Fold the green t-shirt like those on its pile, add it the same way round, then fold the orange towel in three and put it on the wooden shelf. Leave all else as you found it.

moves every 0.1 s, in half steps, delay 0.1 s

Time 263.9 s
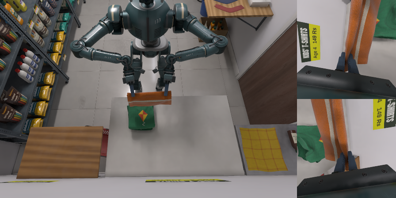C567 R472724352514557419510418444011e395688416 L522724352486557419511582556010e605686415

B511461500
B511461500
B511460500
B512460500
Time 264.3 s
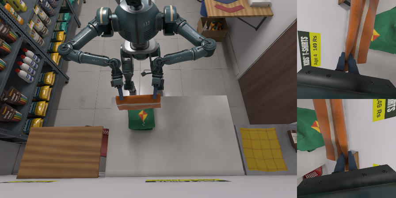C567 R455724347514557419510418444011e377688412 L504724347486557419511582556010e587686410

B512460500
B511460500
B511460500
B511460500
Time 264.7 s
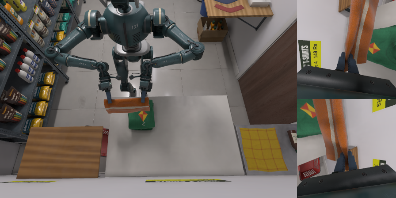C567 R437724342514557419510418444011e360688407 L487724342486557419511582556010e569686405

B511461500
B512461500
B512460500
B511461500
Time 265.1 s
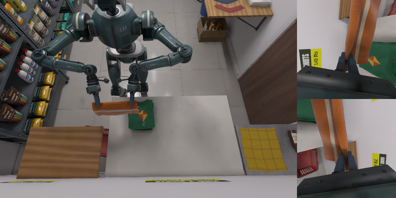C567 R420724338514557419510418444011e342688402 L469724337486557419511582556010e552686400

B510462500
B511463500
B511463500
B510464500
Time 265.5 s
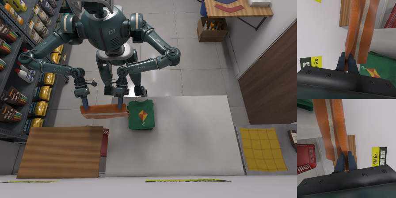C567 R403724333514557419510418444011e325688397 L452724332486557419511582556010e535686396

B510464500
B510465500
B510467500
B509468500
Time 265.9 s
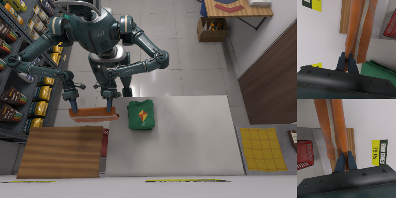C567 R387724328514557419510418444011e309688392 L436724328486557419511582556010e519686391

B509469500
B509470501
B508471501
B508472500
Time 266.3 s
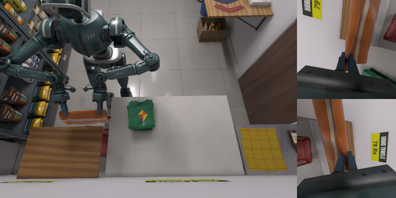C567 R373724324514557419510418444011e295688388 L423724324486557419511582556010e505686387

B508474499
B507475500
B506476500
B506478500
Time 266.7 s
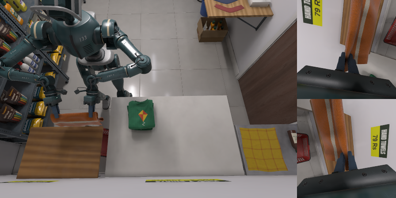C567 R361724321514557419510418444011e283688385 L411724321486557419511582556010e493686384

B506480500
B506481500
B505483500
B504484500
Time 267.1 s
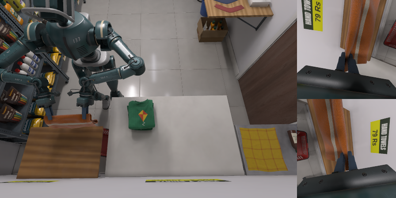C567 R352724319514557419510418444011e274688382 L402724318486557419511582556010e483686381

B504486500
B504488500
B503490500
B502491500
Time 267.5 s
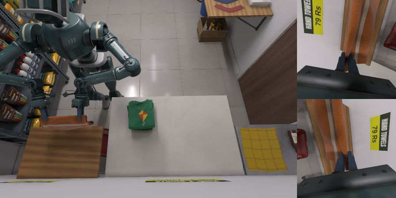C567 R346724317514557419510418444011e267688381 L396724316486557419511582556010e477686380

B502493500
B502495500
B501496500
hold
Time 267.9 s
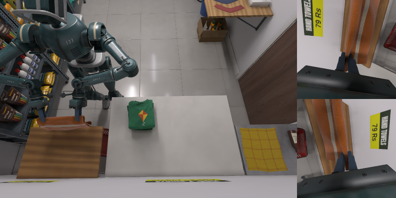C567 R344724316514557419510418444011e264688380 L393724316486557419511582556010e474686379

hold
hold
hold
hold
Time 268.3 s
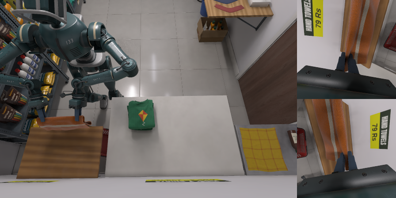C567 R343724316514557419510418444011e264688380 L393724316486557419511582556010e473686379

hold
hold
hold
hold
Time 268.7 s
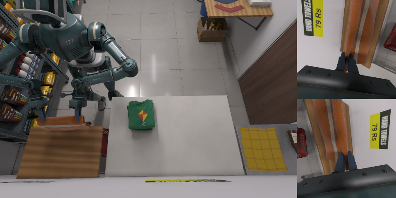C567 R343724316514557419510418444011e264688380 L393724316486557419511582556010e473686379

hold
hold
hold
hold
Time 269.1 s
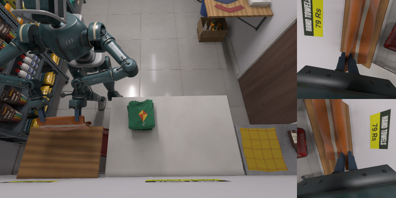C567 R343724316514557419510418444011e264688380 L393724316486557419511582556010e473686379

hold
hold
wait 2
R499500494 L501500493
R498500485 L498500485
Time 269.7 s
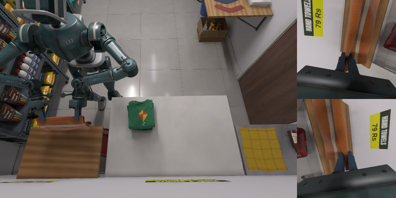C567 R343724316514557419510418444011e264688380 L393724316486557419511582556010e473686379

R499500473 L498500476
R497500467 L497500467
R498502460 L500500459
R498502455 L498500455
